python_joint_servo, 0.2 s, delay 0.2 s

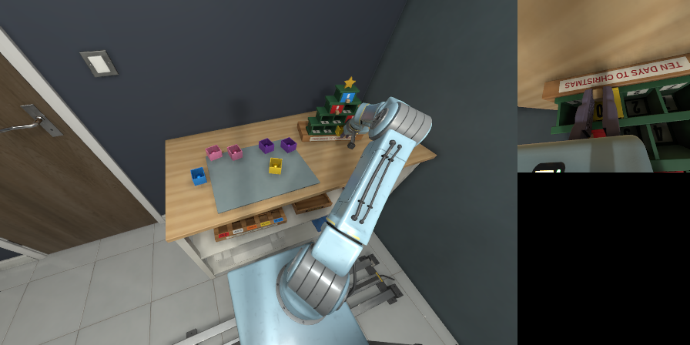R joints 57 52 20 71 -11 40 -42, 581 -489 73, 46 -13 -88, 27 96 0, 14. Torso joints 441. Base. Camera 14 160 626, 63 -21 -75, -32 -95 0
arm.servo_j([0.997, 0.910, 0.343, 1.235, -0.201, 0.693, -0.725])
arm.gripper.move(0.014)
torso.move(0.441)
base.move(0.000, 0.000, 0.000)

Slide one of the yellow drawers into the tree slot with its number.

arm.servo_j([0.941, 0.979, 0.318, 1.079, -0.228, 0.782, -0.727])
arm.gripper.move(0.000)
